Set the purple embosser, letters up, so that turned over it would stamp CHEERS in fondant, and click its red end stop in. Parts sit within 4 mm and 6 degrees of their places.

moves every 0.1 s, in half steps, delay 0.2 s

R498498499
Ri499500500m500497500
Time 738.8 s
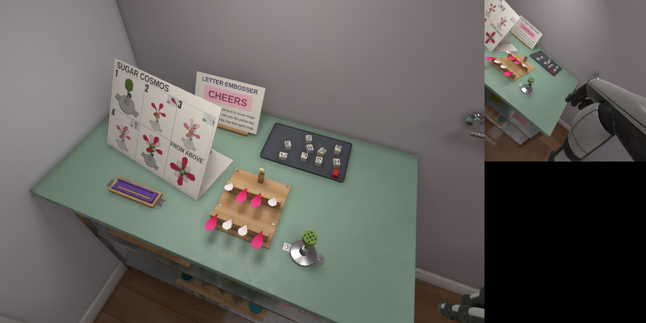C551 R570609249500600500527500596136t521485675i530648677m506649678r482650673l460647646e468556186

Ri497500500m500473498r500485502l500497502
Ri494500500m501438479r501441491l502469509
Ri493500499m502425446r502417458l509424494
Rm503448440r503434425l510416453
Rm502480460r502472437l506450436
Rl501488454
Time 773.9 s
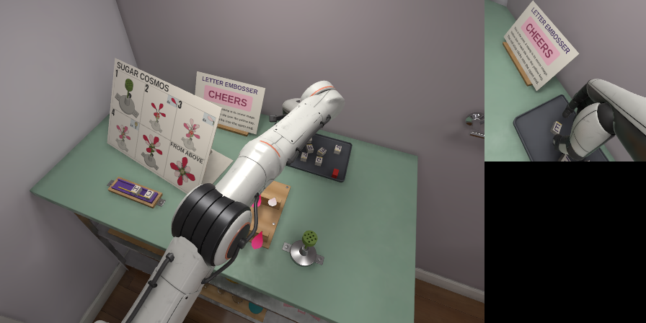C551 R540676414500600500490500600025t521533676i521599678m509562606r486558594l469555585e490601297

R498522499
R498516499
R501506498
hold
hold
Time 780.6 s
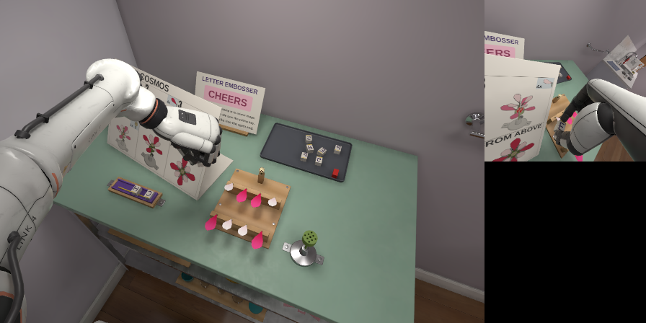C551 R473645366500600501599499513010t521543676i522585679m509563592r486560582l469558574e445558253

R462512492497538501500
R463514493496538503500
R463512493498538504500
R463512493499540502500
R462514495499540502500
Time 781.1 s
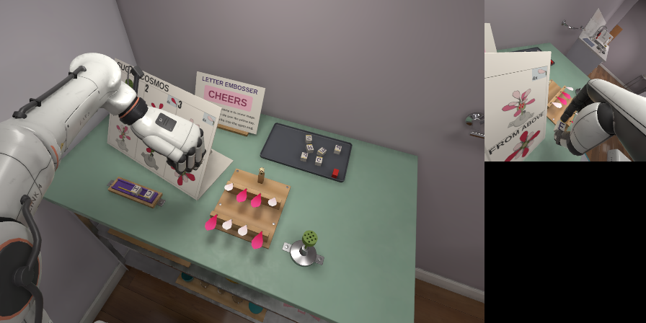C551 R463648363501600501597500477010t521543676i522585679m509563592r486560582l469558574e442561264

R462516495499538502500
R462514495497538501500
R462514495498540504500
R462516496498540504500
R462514496499538502500
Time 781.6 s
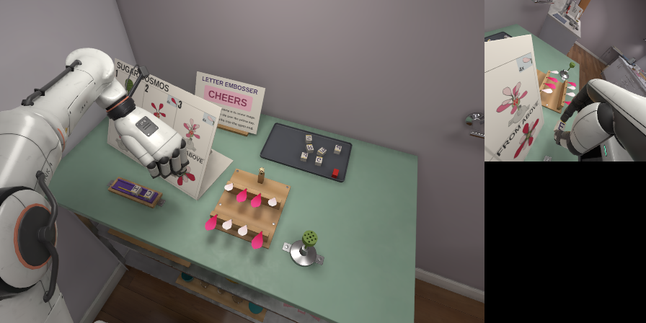C551 R453652362501600500582499443010t521543676i522585679m509563592r486560582l469558574e439566275

R461514498499538502500
R462516496499540502500
R463516497499538502500
R462516499500538504500
R462516501500538504500
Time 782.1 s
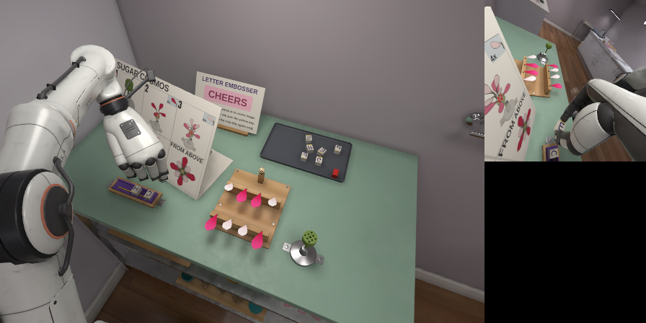C551 R443656361501600500556499417010t521543676i522585679m509563592r486560582l469558574e437573285

R462516501501538503500
R459518502501540503500
R461518503501538503500
R460518504501538503500
R457518505501538503500
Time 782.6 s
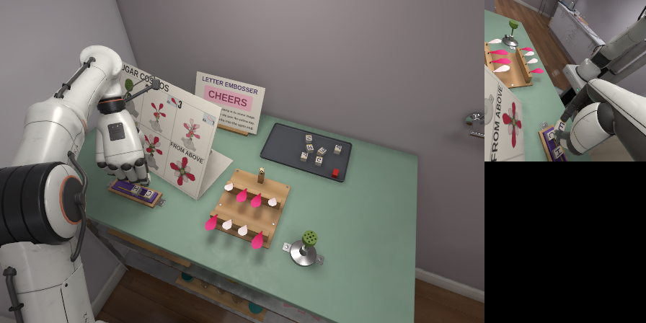C551 R432661362501600500523499403010t521543676i522585679m509563592r486560582l469558574e436578292

R456520507501538503500t502506499r499500499
R458520508501538503500
R459522511503538504500
R458524512503536504500t501508498
R465524512503532504500
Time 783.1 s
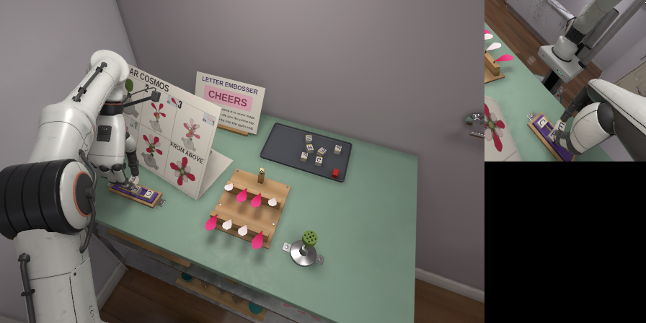C551 R420667364502600499487499401010t522542677i522585679m509563592r485560581l469558574e435584297

R475522510503526504500
R486516506503518504500t500506499
R492512503503510504500
hold
Rt501508498
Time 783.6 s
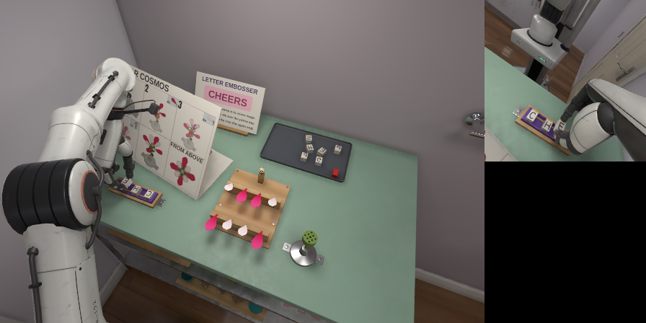C551 R413673367501600499464499407010t522542677i522585679m509563592r485560581l469558574e435587300

hold
hold
Rt500506498
hold
hold
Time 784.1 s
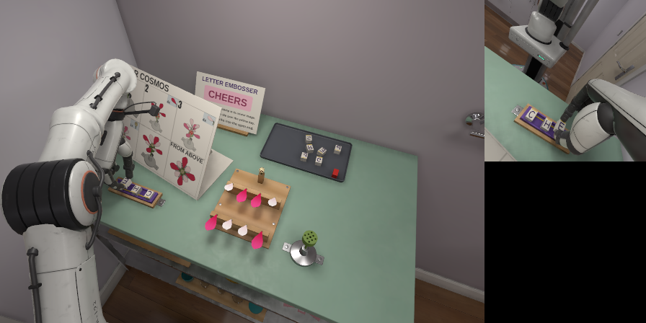C551 R412673367500600500463500407010t522543677i522585679m509563592r485560581l469558574e436587300

R504498497
hold
hold
hold
R502506496
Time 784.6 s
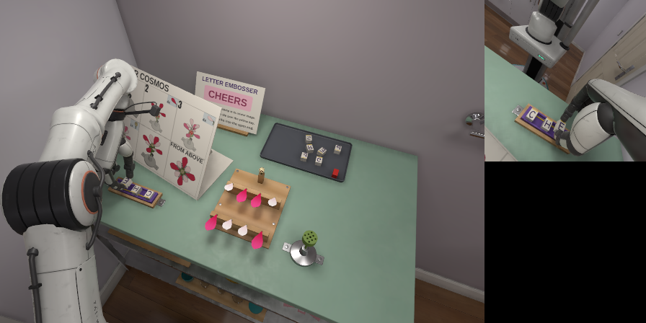C551 R413673367500600500463500407010t522542676i522585679m509563592r485560581l469558574e436586300

R502512496500498500500
R502516496
R500516496
R502516496
R502514496
R507512495
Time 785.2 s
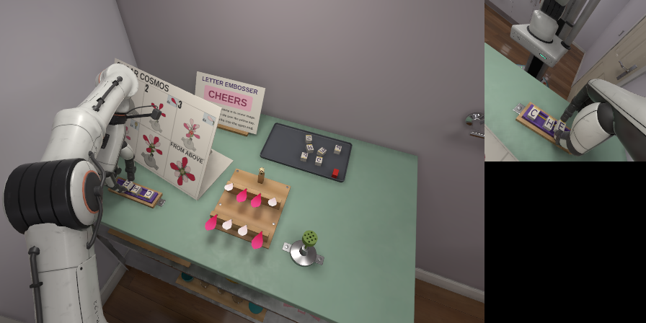C551 R413677367500600499464499407010t522542676i522585679m509563592r485560581l469558574e436587301

R513508493
R521502490
R524498487
R526498488
R523500489
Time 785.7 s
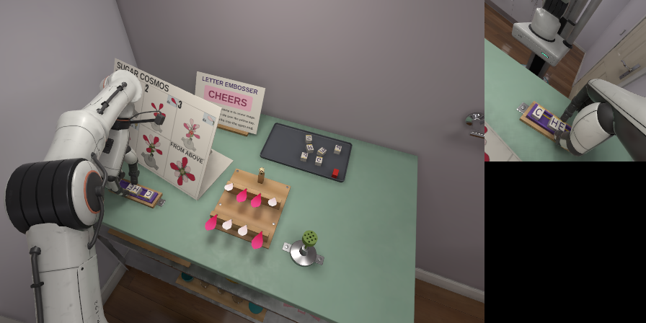C551 R415680366500600500464500407010t522542676i522585679m509563592r485560581l469558574e437587300

R518500491
R513498493t500505499i501496498
Rt500502500i500498500
R504500497t500499500i500501500
Rt500499500i500501500
